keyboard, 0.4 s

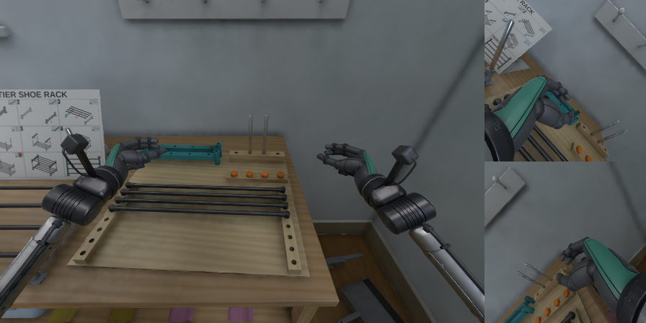R 222 303 441, -69 17 70, 71 0 70, 26, tips 15 26 124, 24 68 125, 6 67 125, -10 40 66, -22 39 60. L -221 283 442, 70 18 69, 70 0 -71, 26, tips 15 -27 124, 23 -67 125, 7 -68 126, -10 -40 66, -22 -39 60. Base. Head 0 27. Camera 471, 0 60 80, 100 0 0

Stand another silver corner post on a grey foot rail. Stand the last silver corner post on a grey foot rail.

L> x1 B 6 -48 0.0
